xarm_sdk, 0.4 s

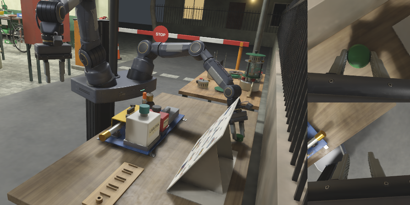R 352 -539 337, -1 0 -100, -17 -99 0, 36. L 743 198 34, 39 -12 -91, -29 -96 0, 44. Base. Camera 1195 -920 592, -64 68 -35, 71 70 7
right.set_servo_cartesian([352.0, -538.6, 337.0, 179.8, 0.3, -9.8])
right.set_gripper_position(279)
left.set_servo_cartesian([742.8, 197.7, 33.8, -179.9, -24.0, -16.9])
left.set_gripper_position(343)
base.move(0.0, 0.0, 0.0)

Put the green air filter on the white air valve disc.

right.set_servo_cartesian([351.3, -538.2, 337.4, 179.8, 0.2, -9.8])
left.set_servo_cartesian([648.7, 169.5, 84.7, -180.2, -24.1, -53.9])
left.set_gripper_position(280)
base.move(0.0, -0.2, 0.0)
